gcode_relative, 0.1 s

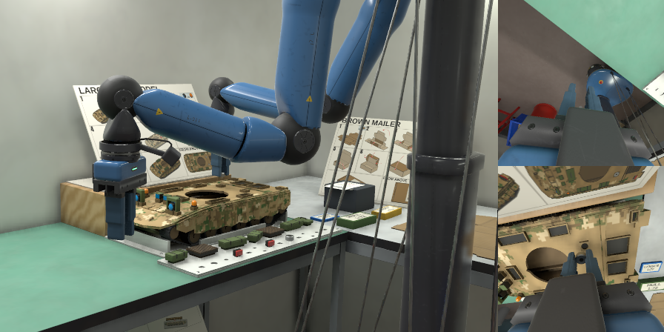R 556 -175 137, 0 0 -100, -14 -99 0, 20. L 276 482 155, 0 0 -100, 28 -96 0, 22. Base. Camera -486 1229 444, 55 -82 -16, -83 -56 3

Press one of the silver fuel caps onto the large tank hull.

T1 G91 G1 X1.6 Y-2.5 Z-3.1 A0.0 B0.0 C0.0 S0.0
